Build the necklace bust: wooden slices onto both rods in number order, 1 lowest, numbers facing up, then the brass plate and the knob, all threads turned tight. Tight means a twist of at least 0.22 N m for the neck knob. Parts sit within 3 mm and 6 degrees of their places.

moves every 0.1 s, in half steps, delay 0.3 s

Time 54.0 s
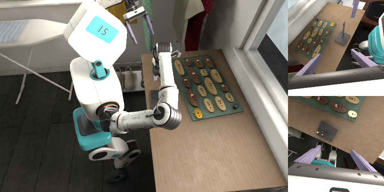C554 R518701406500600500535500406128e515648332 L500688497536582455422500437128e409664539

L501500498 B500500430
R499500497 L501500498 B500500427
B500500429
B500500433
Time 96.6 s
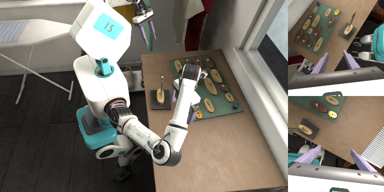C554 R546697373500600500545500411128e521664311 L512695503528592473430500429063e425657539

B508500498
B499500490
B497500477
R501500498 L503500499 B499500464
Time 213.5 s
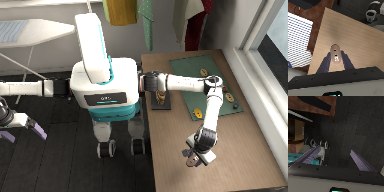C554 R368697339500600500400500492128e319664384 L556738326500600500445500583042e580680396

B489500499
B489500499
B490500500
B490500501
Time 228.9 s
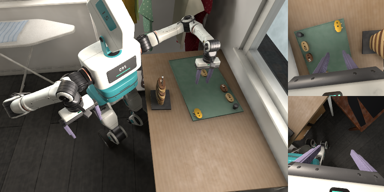C554 R431697351500600500425500434128e365664359 L592732443500600490401499489055e568678519

L605540481491492496500
L604542483491494496500
L601546484493494497500
L589554487495496496500
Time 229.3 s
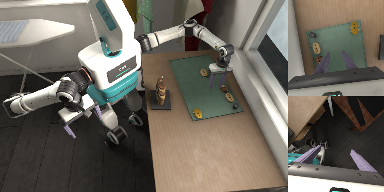C554 R431697351500600500425500434128e365664359 L614741439502599485401499484052e571680510

L574560491497498497500
L551552494497498497500
L530538496
L516520498
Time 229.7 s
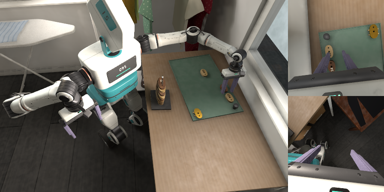C554 R431697351500600500425500434128e365664359 L636753437503598480402499480052e573686494

L507508499
hold
hold
hold
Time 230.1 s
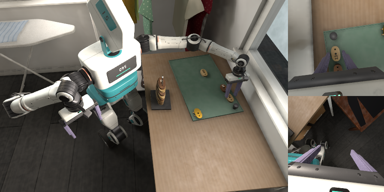C554 R431697351500600500425500434128e365664359 L640758437504598479402499480052e573689490

L501508498
L502518496
L502524496
L501522498
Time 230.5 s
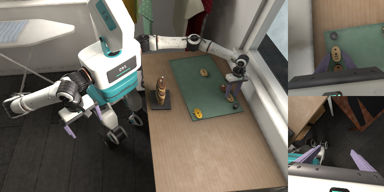C554 R431697351500600500425500434128e365664359 L640759436504598480402500480052e573690490

L500520500
L500516500
hold
hold
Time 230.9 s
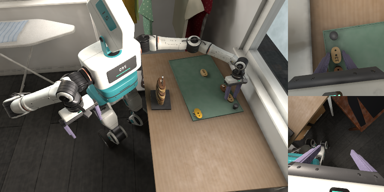C554 R431697351500600500425500434128e365664359 L640764436504598480402500480052e573692489

hold
L500500500500502500476
hold
L500500500500500500500
hold
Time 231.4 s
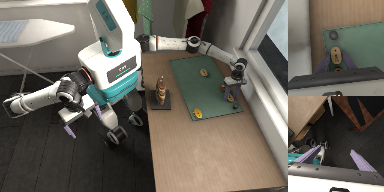C554 R431697351500600500425500434128e365664359 L640764436504598480402500480052e573693489

hold
hold
L500492500
L500474500
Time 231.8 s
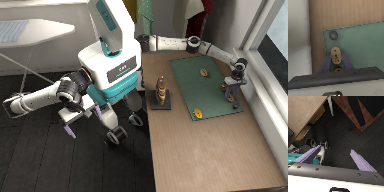C554 R431697351500600500425500434128e365664359 L640764436504598480402500480041e573693489

L496452500
L487432501
L466428502e499454546
L438438501500504500500e496456573
L418448503e495468581
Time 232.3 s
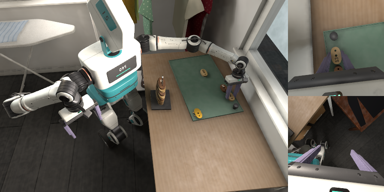C554 R431697351500600500425500434128e365664359 L639757436504598479402500480041e573688491

L409452503501504503500e491478570
L405452501501506503500e489484559
L405454501501506503500e486484551
L407454502499506502500e488486543
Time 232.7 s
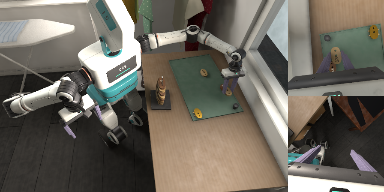C554 R431697351500600500425500434128e365664359 L625744437505598479402501482041e571680508

L407454502e490496537
L405452501501504503500e491496529
L405452501501506503500e491490520
L406452500501506503500e491486516
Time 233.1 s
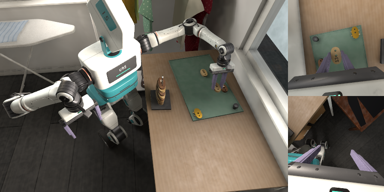C554 R431697351500600500425500434128e365664359 L603732437504598479401501486041e569678518

L408454500501506503500
L407454502
L405452501501504503500
L406452500501506503500
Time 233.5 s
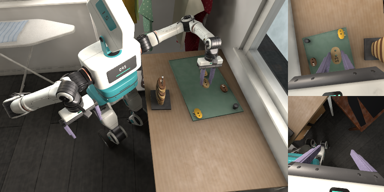C554 R431697351500600500425500434128e365664359 L582722437504598479401501490041e567676523

L408452500501506503500
L407452502501506503500
L406452500499506502500e490462487
L408456500e488458484
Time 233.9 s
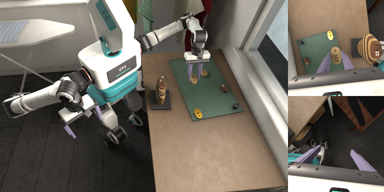C554 R431697351500600500425500434128e365664359 L565713438503598479400501493041e565671522

L415462499501504503500e488460482
L430474500501504503500
L450494500
L470508500499502502500
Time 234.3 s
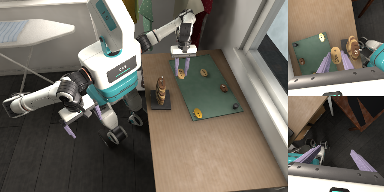C554 R431697351500600500425500434128e365664359 L543703438502598479400501496041e563663519

hold
L498502499
L500500500
hold
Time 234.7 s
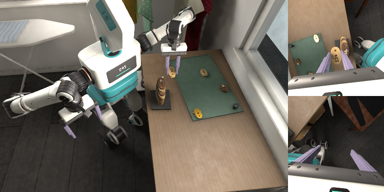C554 R431697351500600500425500434128e365664359 L535703438501598479400501498041e562661518

hold
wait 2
L485500495
L467498492
L453498488
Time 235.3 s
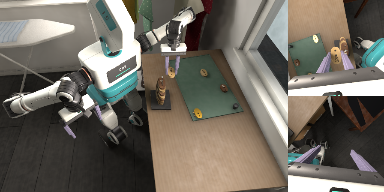C554 R431697351500600500425500434128e365664359 L535703438501598479400500498041e563661518

L447498487
L460504491
L478510495
L492514499
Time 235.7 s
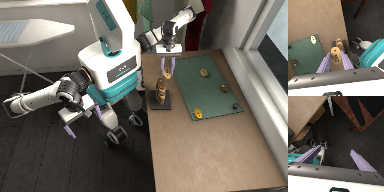C554 R431697351500600500425500434128e365664359 L525702436501598479400501498041e561656513

L498516499
L501520498
L500526500
L500534500e503506503
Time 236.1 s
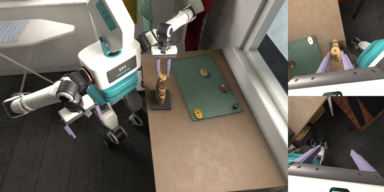C554 R431697351500600500425500434128e365664359 L523706435501598479400500498041e561656512

L500538500
L500542500
L500544500
L500536500
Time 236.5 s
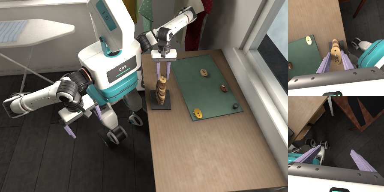C554 R431697351500600500425500434128e365664359 L523713435501598479400500498041e562658512

L500522500500500500513
L500510500
hold
hold
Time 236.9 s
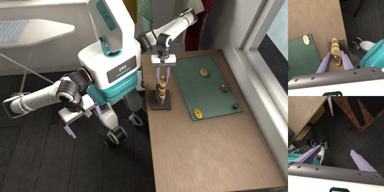C554 R431697351500600500425500434128e365664359 L523720435501598479400500498041e564660512

hold
hold
hold
hold
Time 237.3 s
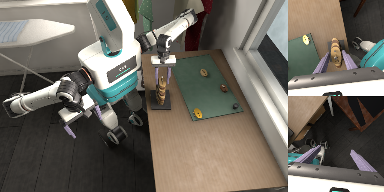C554 R431697351500600500425500434128e365664359 L523720435501598479400500498054e564661512

L500486511
L502470525
L518468543
L541474555
L571484543
L596494521e499544546
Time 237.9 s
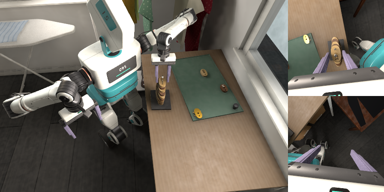C554 R431697351500600500425500434128e365664359 L525715440501598479400500498054e563662517

L607506510
L610514509503500499500
L609524511505496498500
L606530512507494499500
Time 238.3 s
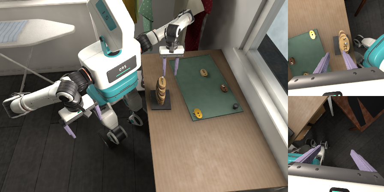C554 R431697351500600500425500434128e365664359 L540713446500598478400500498054e563673529

L604538512509492500500
L602544513509492500500
L602546513508494497500
L602546513508494497500e504502491
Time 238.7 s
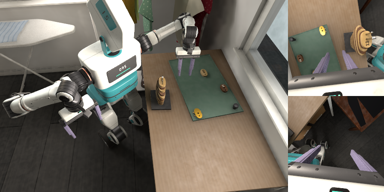C554 R431697351500600500425500434128e365664359 L563718449500598482400499495054e564679531

L600548512507492499500
L601546510507492499500
L602548513510494498500
L602548513508494497497
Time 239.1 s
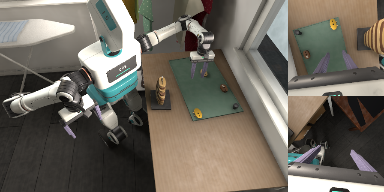C554 R431697351500600500425500434128e365664359 L585728452500599488400499490054e565681529

L600548512507492499500
L602546513507492499500
L601548510508494497500
L596552510508494497500e517502429
